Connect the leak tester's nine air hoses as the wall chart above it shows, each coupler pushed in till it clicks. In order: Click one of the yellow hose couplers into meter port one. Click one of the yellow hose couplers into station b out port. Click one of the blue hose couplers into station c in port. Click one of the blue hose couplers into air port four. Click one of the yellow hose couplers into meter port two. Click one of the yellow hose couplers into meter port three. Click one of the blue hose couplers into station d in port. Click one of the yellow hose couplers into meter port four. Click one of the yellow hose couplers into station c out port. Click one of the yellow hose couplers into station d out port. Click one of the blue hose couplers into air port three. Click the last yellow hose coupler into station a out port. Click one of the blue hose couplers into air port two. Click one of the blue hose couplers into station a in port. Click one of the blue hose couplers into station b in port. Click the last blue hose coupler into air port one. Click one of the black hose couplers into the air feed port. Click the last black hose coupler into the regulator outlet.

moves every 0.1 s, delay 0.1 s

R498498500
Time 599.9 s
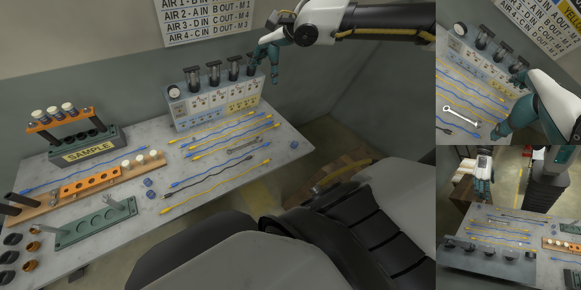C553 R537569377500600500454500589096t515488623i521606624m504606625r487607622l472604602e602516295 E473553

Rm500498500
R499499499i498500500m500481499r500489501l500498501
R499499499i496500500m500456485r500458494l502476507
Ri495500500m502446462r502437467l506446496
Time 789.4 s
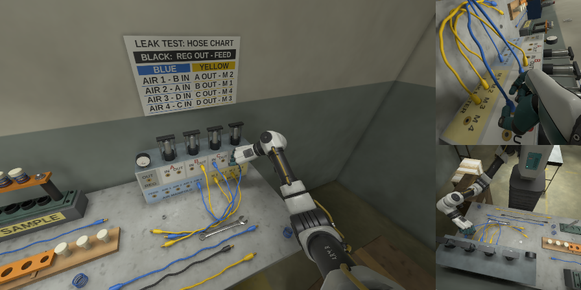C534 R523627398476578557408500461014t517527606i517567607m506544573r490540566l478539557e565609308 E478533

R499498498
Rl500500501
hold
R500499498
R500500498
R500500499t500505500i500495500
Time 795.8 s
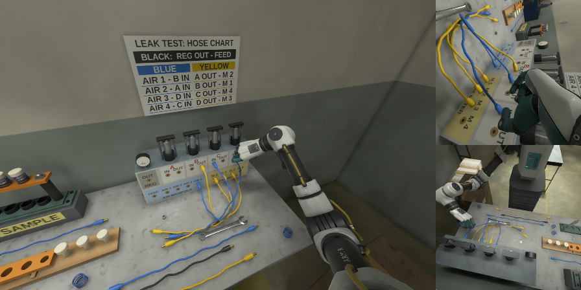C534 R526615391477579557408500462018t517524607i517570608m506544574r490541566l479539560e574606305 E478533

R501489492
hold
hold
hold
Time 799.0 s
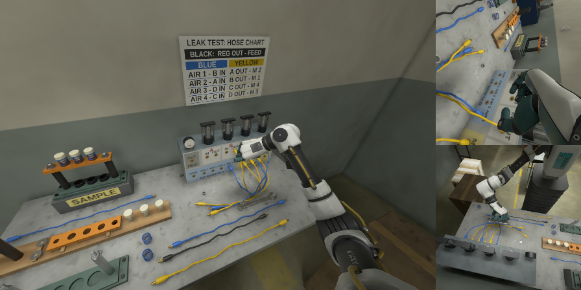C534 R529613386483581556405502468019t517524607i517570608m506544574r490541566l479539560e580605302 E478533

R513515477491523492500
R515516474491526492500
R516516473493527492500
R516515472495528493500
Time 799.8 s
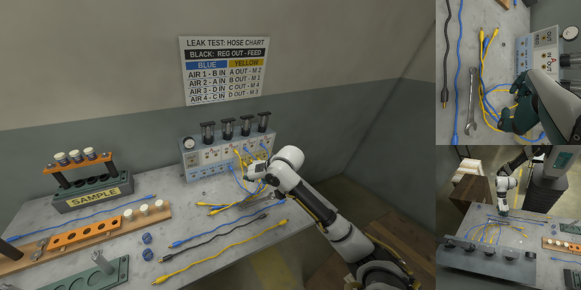C534 R544627365532588535409518538019t517524607i517570608m506544574r490541566l479539560e592610284 E478533

R519518469505529498500
R518518470506528499500
R517518471509527499500
R516519472511526499500
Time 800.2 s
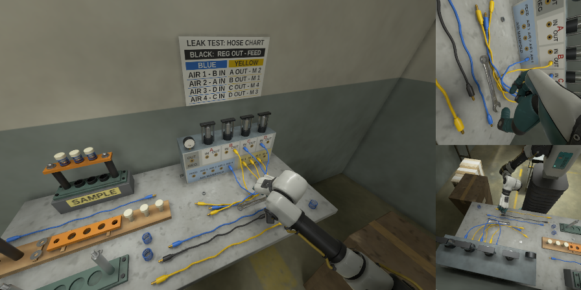C534 R552635353546585525432515571019t517524607i517570608m506544574r490541566l479539560e595614270 E478533

R516523473511522500500
R514527476510518502500
R511525482506512503500
R507520488503508503500
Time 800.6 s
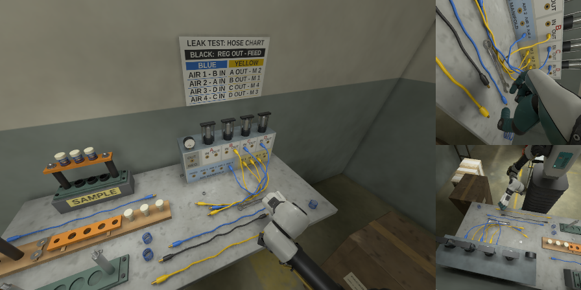C534 R559644343551583523455502589019t517524607i517570608m506544574r490541566l479539560e589624249 E478533

R503511495501504502500
hold
hold
hold
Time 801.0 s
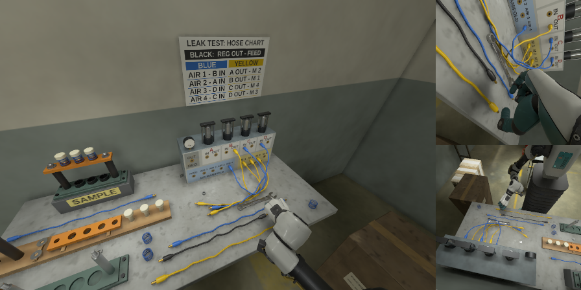C534 R561648340550584522460500591019t517524607i517570608m506544574r490541566l479539560e589623243 E478533

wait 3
R497499501
R497500501
hold
R498499501
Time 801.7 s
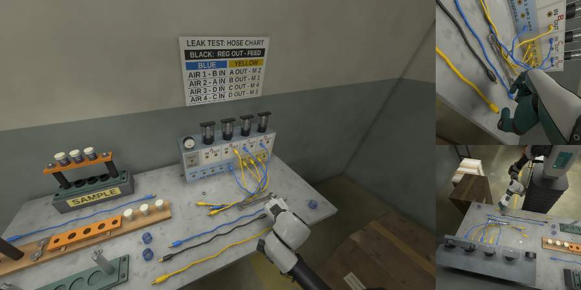C534 R560649341550584522460500591019t517524607i517570608m506544574r490541566l479539560e588624243 E478533

hold
hold
R503505502502500496500
R508512504504500492500
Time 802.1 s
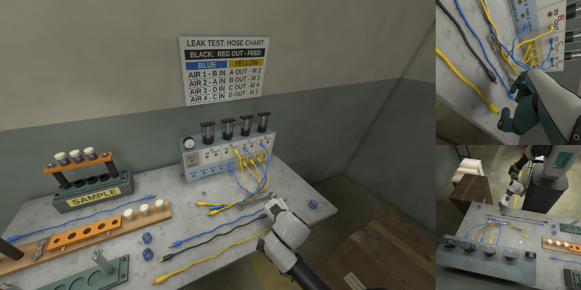C534 R560649341550584522460500591019t517524607i517570608m506544574r490541566l479539560e587625243 E478533

R513519506505500488500
R515523507506500485500
R515525507506499486500
R512523506504499490500
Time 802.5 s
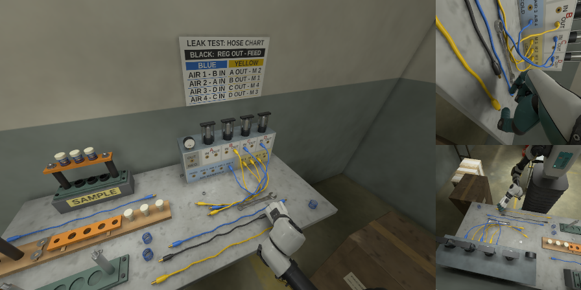C534 R566655343562574527460500592019t517524607i517570608m506544574r490541566l479539560e581628238 E478533

R508519504
R503513502501500499500
R500506501
hold
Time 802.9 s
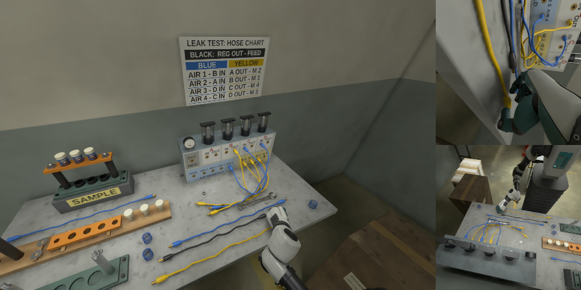C534 R570663345568567530459500591019t517524607i517570608m506544574r490541566l479539560e579629237 E478533

hold
Rt501505500i501495500
hold
Ri501495500
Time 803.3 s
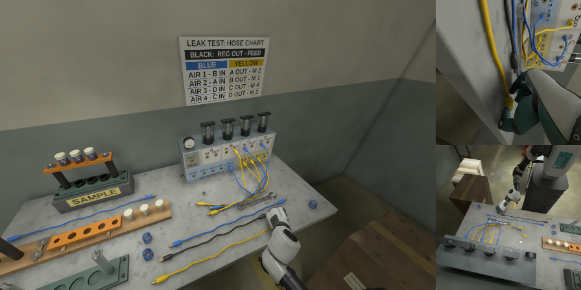C534 R570664345567567531459500591015t517526606i517568608m506544574r490541566l479539560e579629237 E478533

Ri500495500
Ri500495500
Rt500502500i500495500
Rt501503500i501495500
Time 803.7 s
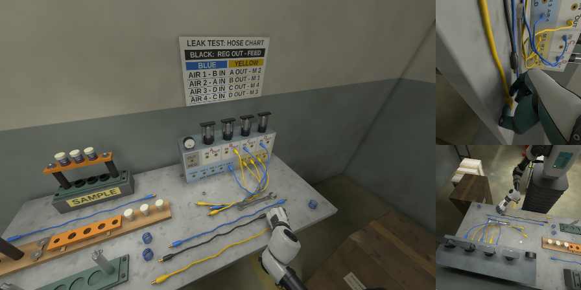C534 R570664345567567531459500591010t517528606i518562608m506544574r490541566l479539560e579629237 E478533

Rt501504500i501495500
Rt501504500i501495500
Rt500500499i500499499
Rt501509495i502490494m500500498r500500499l500500498
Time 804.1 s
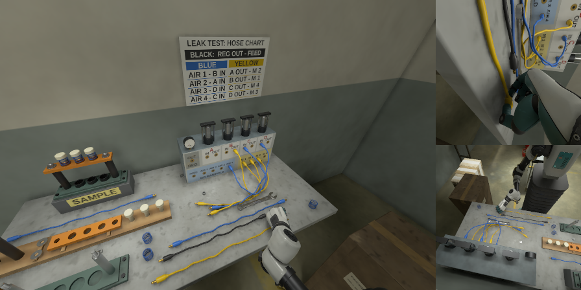C534 R570664345567567531459500591005t518531607i518559609m506544574r490541566l479539560e579629237 E478533

Rt502519489i504482487m500500497r500500497
Rt503525484i505477482m500500497l501500497
Rm500500497r500500497
Rt504526483i506475481m500500497r500500497l501501498
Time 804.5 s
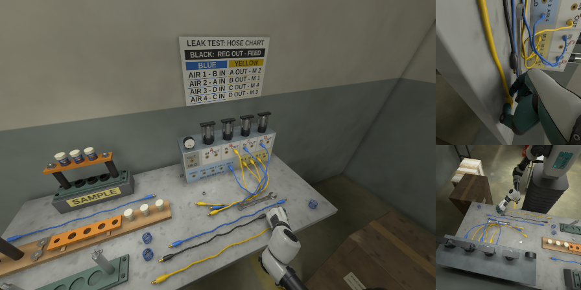C534 R570664345567567531459500591004t518533606i518559608m506544571r490541563l479539557e579629237 E478533

Rm500500497l500500498
Rt503525483m500500497r500500497l500500498
hold
R499499501i506474480m500500497r500501497l500501498
R499495500
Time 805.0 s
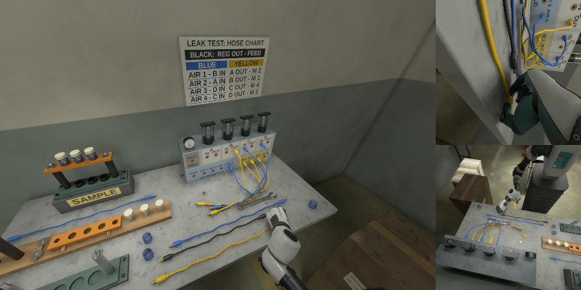C534 R570664345567567531459500591004t518533607i518559609m506544567r490540559l479540554e579629237 E478533

R499488500m500500497l500501498
R499479500501500499500t503523484i506475481r500501498l500501498
R499468500502499499500t502519488i504478485m500501497
R499458500504499498500t502515491i504482489r499501498l500501498
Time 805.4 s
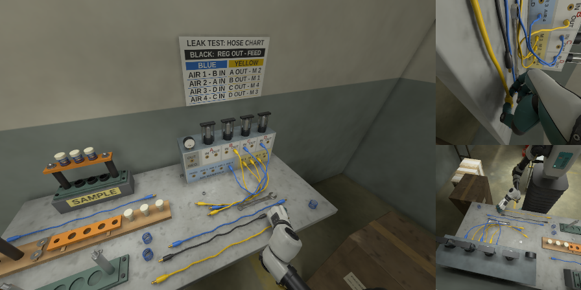C534 R570660345568567531459499591004t518533607i518559609m506544564r490542557l478541552e581628237 E478533

R499450500505499497500t501511493i503486491m500501498
R498445500506500496500m500501500r499501499
R498443500508502494500
R498445500510504492500t501514492i504484490m500500501r500501500l500500501
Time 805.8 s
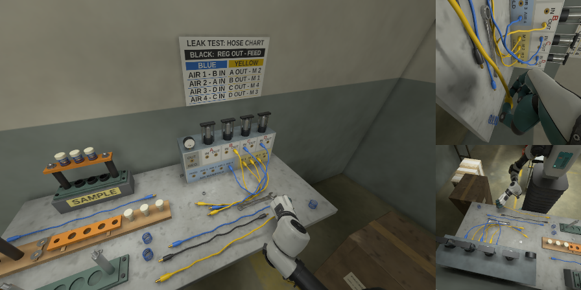C534 R570641345569562536457495590005t518533607i518559609m506545561r490542555l478542550e590623241 E478533

R498454500509505492500t501517490i504481488
R498467500507505493500t501520488i505479486r500500501
R498480500505504494500t501519488i505480486
Rt501515491i504483489m500500499r500501499l501500499
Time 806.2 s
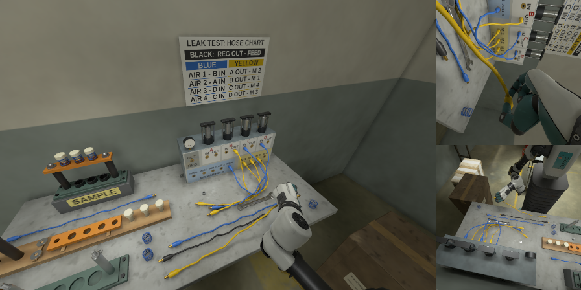C534 R570622345577551539462488592005t518533607i518559609m506545562r490543555l477542551e586626245 E478533

R499497500t500512493i503486491r500501499
hold
Rm500500501
hold
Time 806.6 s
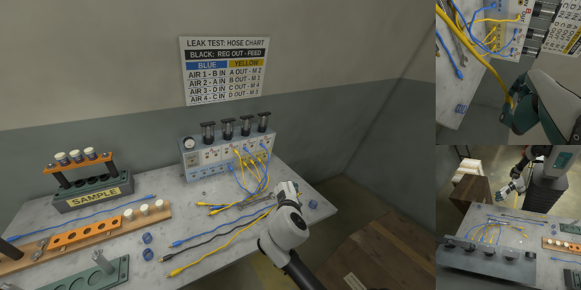C534 R571620345579548539463487592005t518533607i519559609m506545561r490544555l478542550e583628245 E478533

B501497500
B504488500
B507475500
B511464499
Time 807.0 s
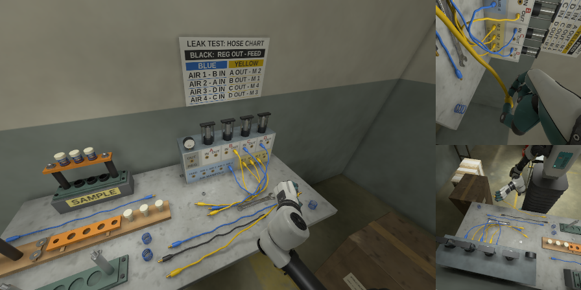C534 R571619346579547539463487592004t517533607i519559609m506545562r490544555l478542550e584628246 E478533

B513455499
B515449499
B516446499
B517445499
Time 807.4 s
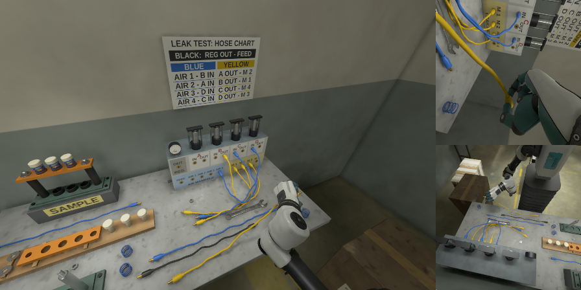C534 R571620345579548539463487592004t517533607i519559609m506545562r490544555l478542550e584627245 E478533

B516449499
B514455499
B511463500
B508473500
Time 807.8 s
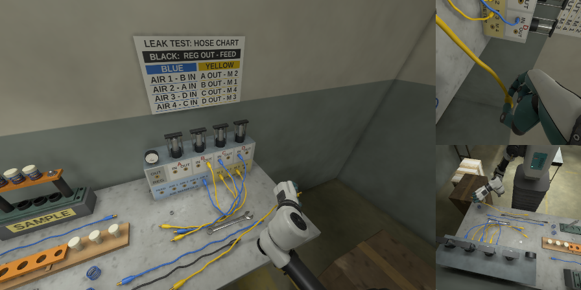C534 R570620345579548538463487592004t517533607i519559609m506545562r490544555l478542550e581628244 E478533

B504485500
hold
hold
hold
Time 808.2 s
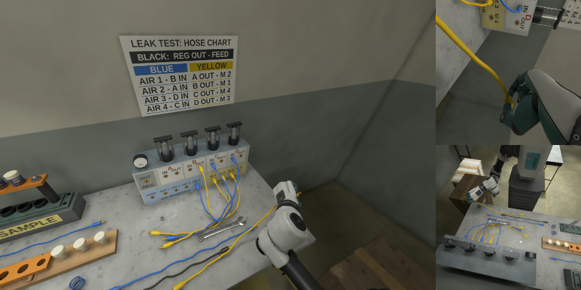C534 R570620344579548538463487592004t517533607i519559609m506545562r490544555l478542550e579629243 E478533

hold
hold
hold
hold
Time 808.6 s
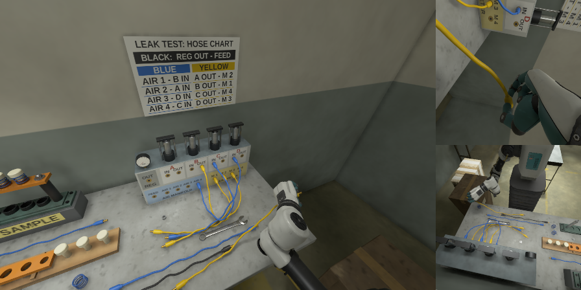C534 R571620345579548539463487592004t517533607i519559609m506545562r490544555l478542550e583628245 E478533

Rt501511494r500500501l500500501
hold
hold
hold
